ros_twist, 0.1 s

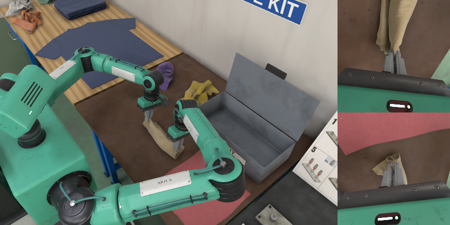R 519 -121 51, -22 1 -97, -97 2 22, 5. L 521 94 53, -21 0 -98, -98 1 21, 4. Base. Camera 49 -682 1012, 43 56 -71, 78 -62 -2

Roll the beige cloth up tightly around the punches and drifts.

right_twist: {linear: {x: 0.023, y: -0.004, z: -0.013}, angular: {x: 0.03, y: 0.38, z: 0.01}}
right_gripper: {position: 0.007}
left_twist: {linear: {x: 0.035, y: 0.001, z: -0.012}, angular: {x: -0.01, y: 0.41, z: 0.00}}
left_gripper: {position: 0.000}
cmd_vel: {linear: {x: 0.000, y: 0.000}, angular: {z: 0.00}}
